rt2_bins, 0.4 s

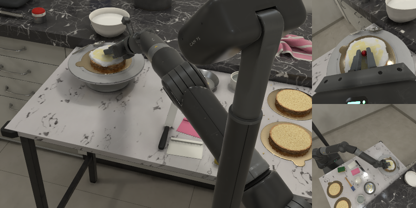R 686 686 134, 33 79 -51, 92 -39 -1, 17. Camera -585 163 944, 76 20 -62, 27 -96 3

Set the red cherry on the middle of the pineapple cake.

0 128 128 128 128 128 128 171
